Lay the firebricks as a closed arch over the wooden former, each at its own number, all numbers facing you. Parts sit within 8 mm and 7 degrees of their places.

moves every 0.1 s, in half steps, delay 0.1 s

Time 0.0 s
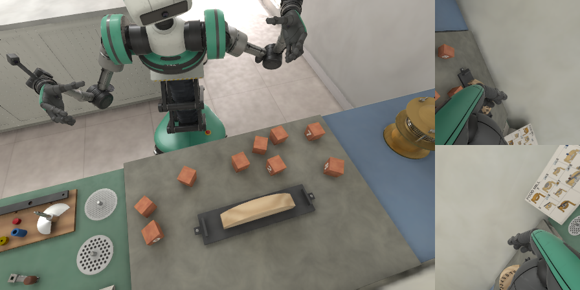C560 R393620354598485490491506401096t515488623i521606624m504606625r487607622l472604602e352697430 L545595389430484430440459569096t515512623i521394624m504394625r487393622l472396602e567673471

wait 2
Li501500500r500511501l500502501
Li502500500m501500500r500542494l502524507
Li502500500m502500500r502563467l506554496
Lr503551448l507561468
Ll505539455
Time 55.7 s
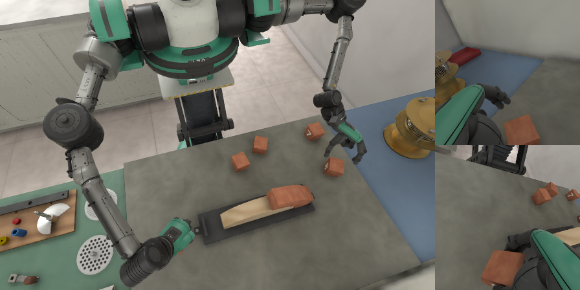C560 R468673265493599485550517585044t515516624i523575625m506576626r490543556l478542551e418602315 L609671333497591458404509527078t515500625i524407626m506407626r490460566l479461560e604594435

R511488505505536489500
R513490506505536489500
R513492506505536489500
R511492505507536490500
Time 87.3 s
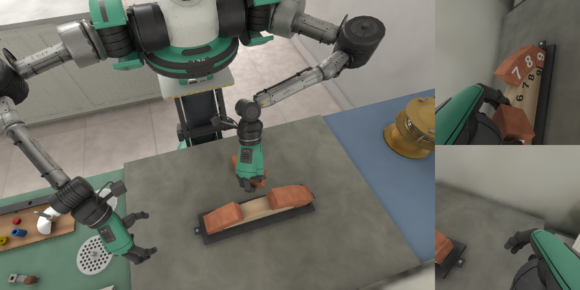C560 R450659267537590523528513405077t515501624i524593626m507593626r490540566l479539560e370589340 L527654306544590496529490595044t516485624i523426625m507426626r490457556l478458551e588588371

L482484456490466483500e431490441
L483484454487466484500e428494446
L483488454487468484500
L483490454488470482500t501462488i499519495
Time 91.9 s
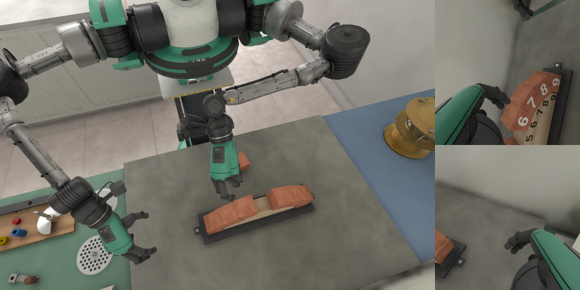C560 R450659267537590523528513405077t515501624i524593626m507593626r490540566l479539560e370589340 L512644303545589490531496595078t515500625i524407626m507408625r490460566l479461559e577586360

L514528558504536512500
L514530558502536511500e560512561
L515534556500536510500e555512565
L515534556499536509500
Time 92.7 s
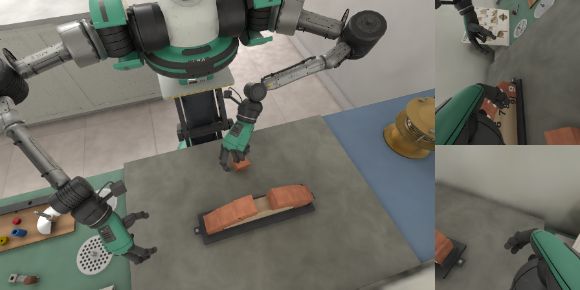C560 R450659267537590523528513405077t515501624i524593626m507593626r490540566l479539560e370589340 L516658325522593471574503567078t515500625i524407626m507408625r490460566l479461559e598592386

L515542549493536503500
L514542546492536504500
L511538537493530503500
L507528525496522502500
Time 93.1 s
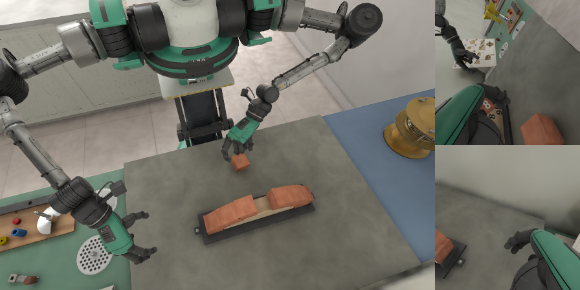C560 R450659267537590523528513405077t515501624i524593626m507593626r490540566l479539560e370589340 L519667335511592462589508545078t515500625i524407626m507408625r490460566l479461559e604596402

L504516512497512501500
hold
hold
hold
hold
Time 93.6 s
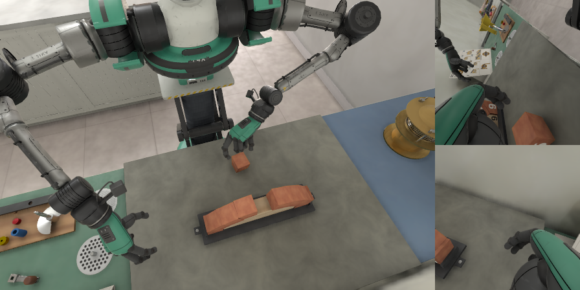C560 R450659267537590523528513405077t515501624i524593626m507593626r490540566l479539560e370589340 L519670338507591459592510537078t515500625i524407626m507408625r490460566l479461559e605596406

L503502495514500505500
L507502490523500509500
L506502487525500510500e495476475
L505502489523498509500e496486481
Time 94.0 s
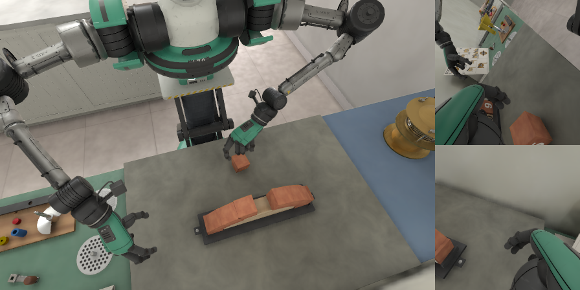C560 R450659267537590523528513405077t515501624i524593626m507593626r490540566l479539560e370589340 L520671337503595469592509538078t515500625i524407626m507408625r490460566l479461559e604593404

L502500494514498507500e498492489
L500498500505500503500
hold
hold
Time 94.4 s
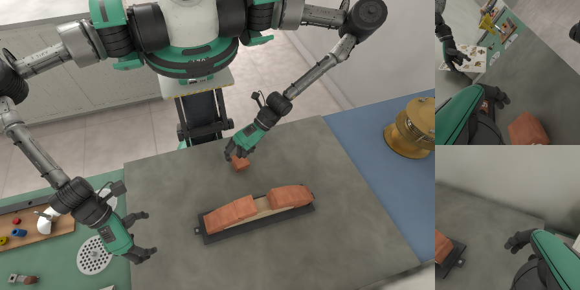C560 R450659267537590523528513405077t515501624i524593626m507593626r490540566l479539560e370589340 L520671336499597478591510540078t515500625i524407626m507408625r490460566l479461559e604591401

L501526498t500498500i500502500m500503500
L502552497t500492500i500508500m500509500
L502560497t500489500i500511500m500512500
L501554496t500489500i500511500m500512500
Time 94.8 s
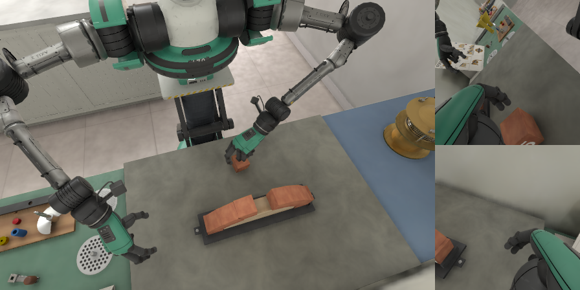C560 R450659267537590523528513405077t515501624i524593626m507593626r490540566l479539560e370589340 L521678335500598478591509540068t515495625i524412626m507413625r490460566l479461559e603594399

L499536497t500490500i500511500m500512500
L501520498t500490500i500512500m500512500
L502508501t500491500i500512500m500502500
Lt500496499i500503499m500502499
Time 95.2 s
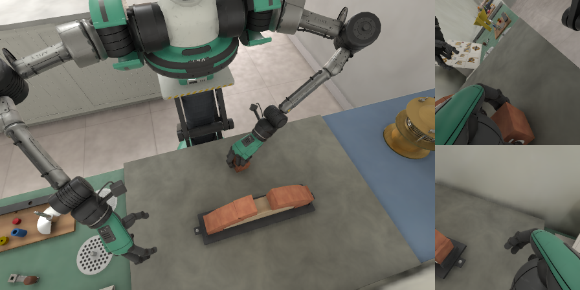C560 R450659267537590523528513405077t515501624i524593626m507593626r490540566l479539560e370589340 L521685335500597478591510539047t514487625i524426626m507425626r490460566l479461559e602598396

Lt502480497i499507498m499509497r500500498l500499498
Lt504467492i498514496m499516495r500500497l501500497
Lt505463490i498518496m499518494r500500497l501499497
Lt505462488i498520495m499520493r500500497l501499498
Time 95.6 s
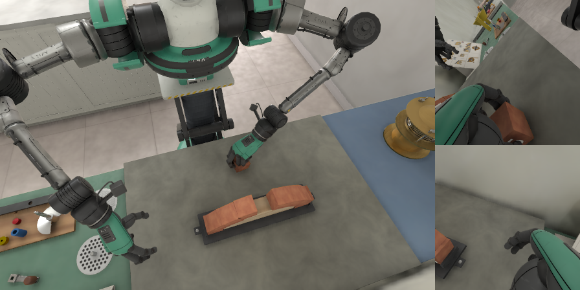C560 R450659267537590523528513405077t515501624i524593626m507593626r490540566l479539560e370589340 L521685335500597478591509540045t514485624i524425625m506425625r490460564l479461557e602598397

Lt504463489r500500497l501500498
Lr500500497l500500498
L500496500r500500497l500500498
L500482500500498500500
L499464497502494501500r500499497l500499498
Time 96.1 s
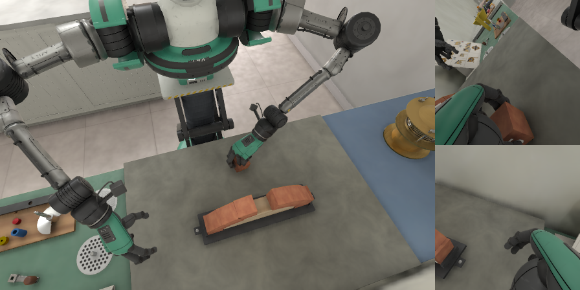C560 R450659267537590523528513405077t515501624i524593626m507593626r490540566l479539560e370589340 L521685335500598478591509540044t515484624i524425625m506426625r490460559l479460554e602598397

L500446490502480501500
L501434484503468502500
L505432479503462502500r499499499l500499499
L505436472504462501500
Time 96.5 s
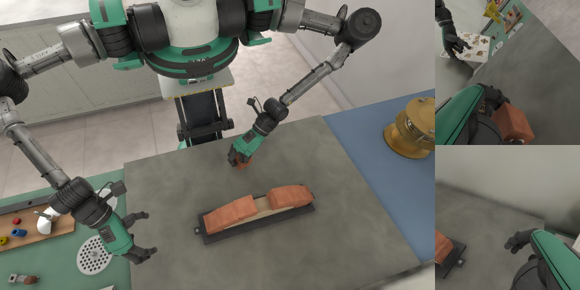C560 R450659267537590523528513405077t515501624i524593626m507593626r490540566l479539560e370589340 L521673333502598480583509555044t515484625i524425625m506426625r490459557l479459552e604597401

L505440467504462501500
L507442461503462499500r500499499e496488481
L508446460503462499500e493482471
L509448458500460500500e489482466
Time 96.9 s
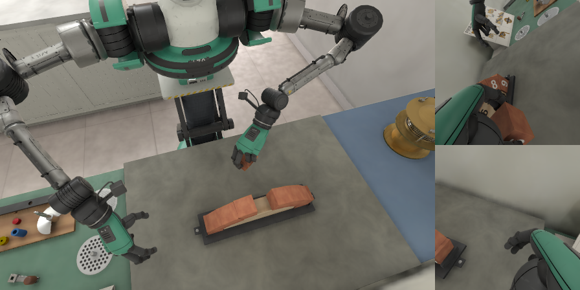C560 R450659267537590523528513405077t515501624i524593626m507593626r490540566l479539560e370589340 L523662326507598484566508575044t515485625i524425625m506426625r490458557l478458551e603596399

L509450455500460500500
L510450454501462498500
L511454452501462498500
L511456449499462497500
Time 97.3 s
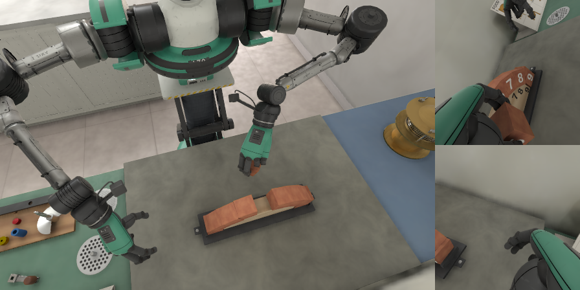C560 R450659267537590523528513405077t515501624i524593626m507593626r490540566l479539560e370589340 L526651315512599488538506592044t515485625i523425625m506426625r490458556l478458551e600591389

L511458449499462497500
L510460446498462496500
L511466445498462496500e466480447
L512472443498462496500t502462488r500499500e463480448
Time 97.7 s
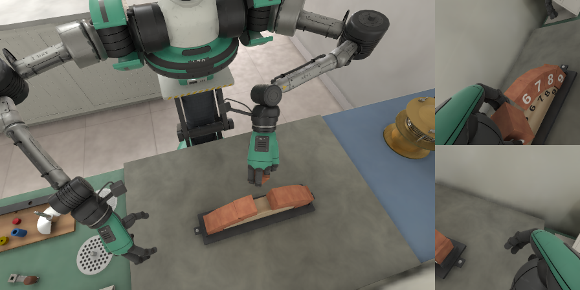C560 R450659267537590523528513405077t515501624i524593626m507593626r490540566l479539560e370589340 L528643305516598491514506599044t515485625i523425625m506426625r490458556l478458551e595589381

L515480440498462496500
L514492441496462495500
L510506454496468495500
L506516470498478496500
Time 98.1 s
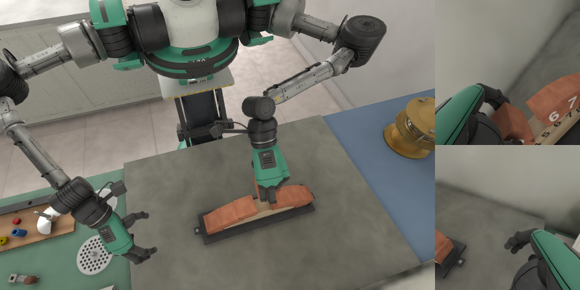C560 R450659267537590523528513405077t515501624i524593626m507593626r490540566l479539560e370589340 L532639293521598495485508599044t515484624i523425625m506426625r490457556l478458551e587587370

L503512488499488497500
L501502498498496499500
L501498503
hold
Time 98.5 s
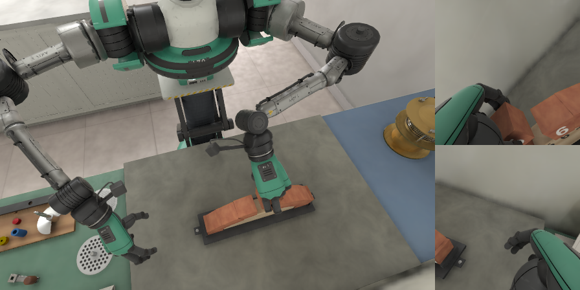C560 R450659267537590523528513405077t515501624i524593626m507593626r490540566l479539560e370589340 L533642288523597497474509596044t515484625i523425625m506426625r490457556l478458551e583588365

hold
hold
L497522498501502498500
L495548497504504498500
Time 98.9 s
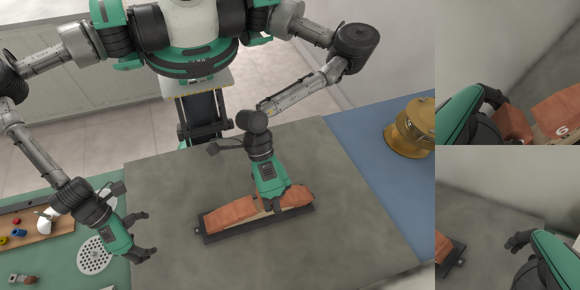C560 R450659267537590523528513405077t515501624i524593626m507593626r490540566l479539560e370589340 L533643288523597497474510596044t515484624i523425625m506426625r490457556l478458551e583588366

L496554499e491518492
L497544501e495512497
L499532502
L501522503
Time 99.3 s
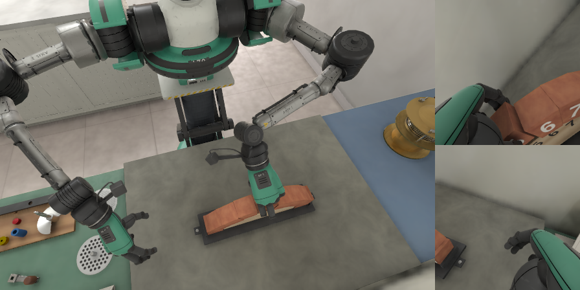C560 R450659267537590523528513405077t515501624i524593626m507593626r490540566l479539560e370589340 L532654288524597498476508597044t515484624i523425625m506426625r490457556l478458551e582592364

L501518503t501463488
L500512500
hold
hold
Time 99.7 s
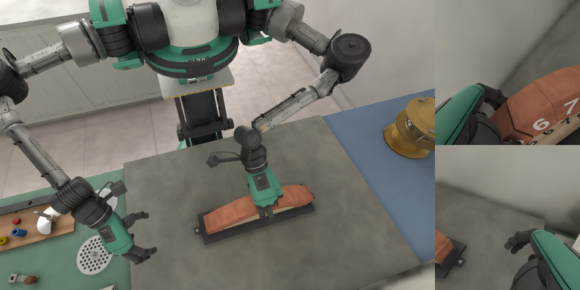C560 R450659267537590523528513405077t515501624i524593626m507593626r490540566l479539560e370589340 L532657288524597498476508597044t514485624i523426625m506426625r490457556l478458551e582594364

hold
L502502501t501480496i499510498m500510497
Lt501500500i500500501m500501500
L499502502t500501500i500499500m500499500
Lt500501500i500498500m500498500
Lt500501500i500498500m500498500
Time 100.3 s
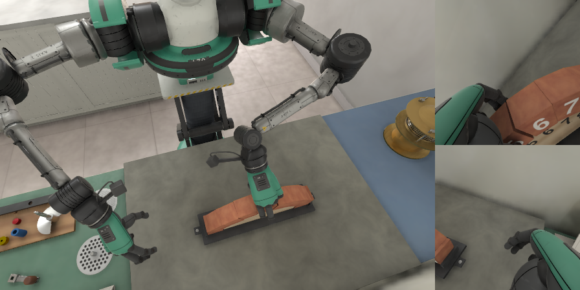C560 R450659267537590523528513405077t515501624i524593626m507593626r490540566l479539560e370589340 L532658288524597498476508597048t514487624i523425626m506425625r490457556l478458551e582594364

Lt500501500i500497500m500497500
Lt501506500i500492500m500492500r500501502l500501501
Lt501510500i500487500m500487500r500502506l501503503
Lt501511500i500486500m500486500r500501505l501502505
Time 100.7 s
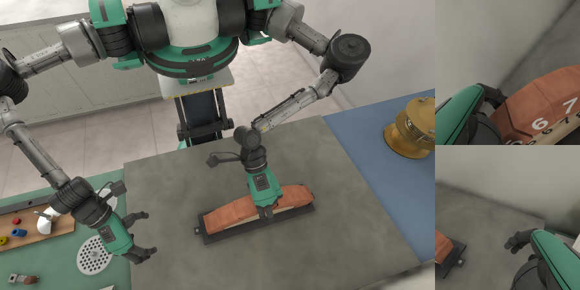C560 R450659267537590523528513405077t515501624i524593626m507593626r490540566l479539560e370589340 L532658288524597498476508597054t514489624i523421626m506420625r490457557l478459551e582595364

Lt501507500i500491500m500491500r500501503l500501503
Lt501503500r500500502l500500502
Lr500500502l500500502
L498480499r500500502
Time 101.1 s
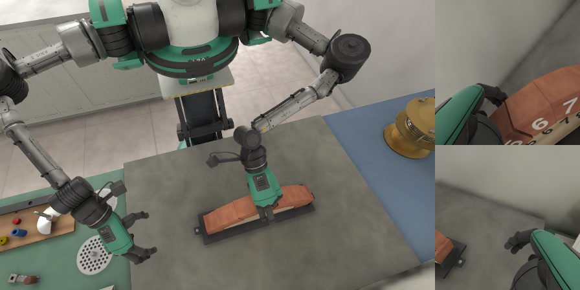C560 R450659267537590523528513405077t515501624i524593626m507593626r490540566l479539560e370589340 L532658288524597498476508597078t515500624i524407626m506407625r490459562l478461556e582595364

L494448498t500499500r500500502
L491422513r500500502l500500502e503462502
L490410539e514458512
L490416554r500501501e516460519
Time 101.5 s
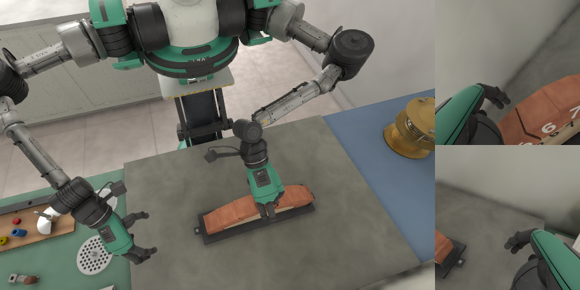C560 R450659267537590523528513405077t515501624i524593626m507593626r490540566l479539560e370589340 L531648289524597498476508597078t515499624i524407626m506407625r490459565l478461558e582590364

L493430553r500501501l501500501
L496452538
L499484519
hold
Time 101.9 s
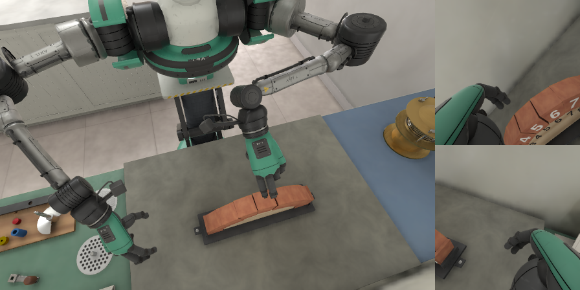C560 R450659268537590523528513405077t515501624i524593626m507593626r490540566l479539560e370589340 L529634299524597497476509597078t515499624i524407626m506407625r490460566l479461559e585584368

hold
hold
hold
hold
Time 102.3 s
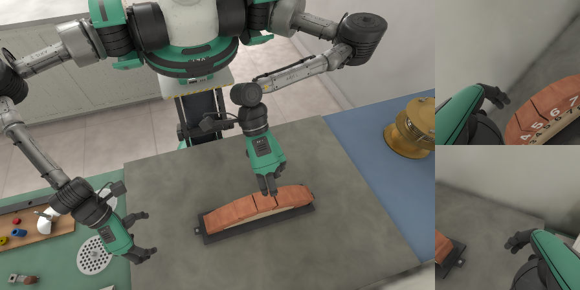C560 R450659267537590523528513405077t515501624i524593626m507593626r490540566l479539560e370589340 L529633300524597498476508597078t515499624i524407626m506407625r490460566l479461560e586583368

hold
hold
hold
hold
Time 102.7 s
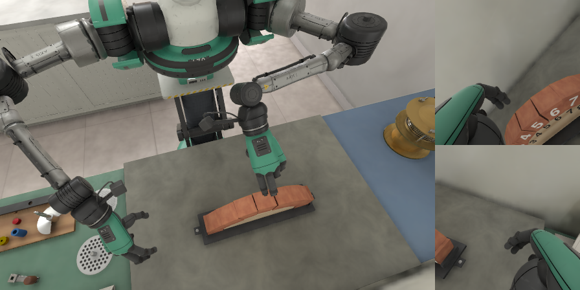C560 R450659267537590523528513405077t515501624i524593626m507593626r490540566l479539560e370589340 L529633300524597498476508597078t515499624i524407626m506407625r490460566l479461560e585583368

hold
hold
hold
hold
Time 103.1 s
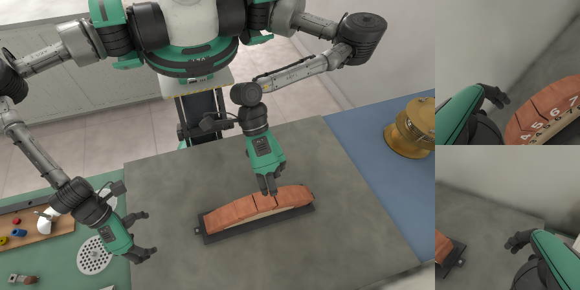C560 R450659267537590523528513405077t515501624i524593626m507593626r490540566l479539560e370589340 L529633300524597498476508597078t515499624i524407626m506407625r490460566l479461560e585583368

done
